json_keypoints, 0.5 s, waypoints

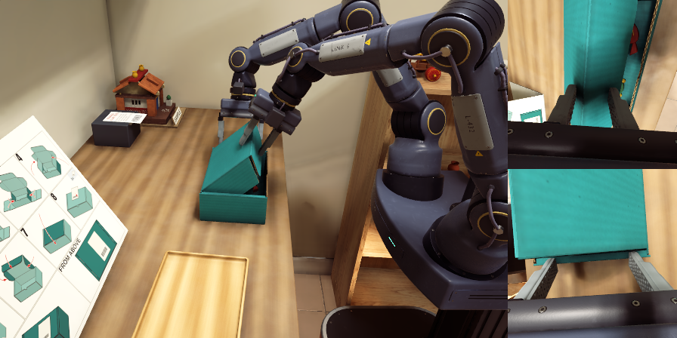R 539 -195 915, 3 40 -92, 100 -8 0, 92. L 513 -50 987, 46 -3 -89, -88 7 -47, 40. Base. Camera 567 791 1393, -6 -87 -49, -100 4 5
{"right": {"points": [535.5, -243.2, 1025.2, 483.5, -190.9, 915.3, 595.0, -199.3, 915.4]}, "left": {"points": [457.1, -46.4, 1092.8, 486.0, -48.4, 972.5, 539.4, -52.4, 1000.6]}, "base": [0.0, 0.0, 0.000]}

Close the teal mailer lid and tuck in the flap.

{"right": {"points": [535.2, -241.2, 1013.7, 482.5, -190.4, 903.3, 594.3, -199.1, 902.9]}, "left": {"points": [438.5, -44.8, 1040.6, 461.8, -45.9, 916.9, 528.7, -51.2, 953.1]}, "base": [0.0, 0.1, 0.000]}
